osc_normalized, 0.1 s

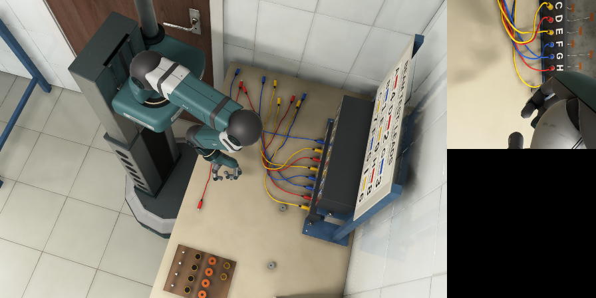R 347 -65 905, 23 -54 -81, 84 53 -11, 13, tips 17 27 106, 17 67 107, 6 43 74. Base. Camera 575 -499 2420, -18 33 -93, 88 47 -1

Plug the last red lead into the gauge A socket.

[-0.081, -0.130, -0.024, 0.010, -0.040, -0.162, 0.72, 0.000, 0.000, 0.000, 0.000, 0.000, 0.000, 0.000, 0.000, 0.000, 0.000, 0.000, 0.000]
